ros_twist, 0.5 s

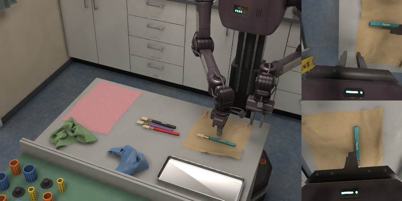R 438 7 875, 0 -1 -100, 100 -1 0, 0. L 352 146 912, 11 0 -99, 0 -100 0, 30. Base. Camera 1717 273 2069, -71 -33 -62, -42 91 -1

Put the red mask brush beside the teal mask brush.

right_twist: {linear: {x: 0.001, y: -0.001, z: -0.024}, angular: {x: 0.00, y: 0.00, z: 0.00}}
right_gripper: {position: 0.000}
left_twist: {linear: {x: 0.000, y: -0.001, z: 0.000}, angular: {x: 0.00, y: 0.00, z: 0.00}}
left_gripper: {position: 0.030}
cmd_vel: {linear: {x: 0.000, y: 0.000}, angular: {z: 0.000}}
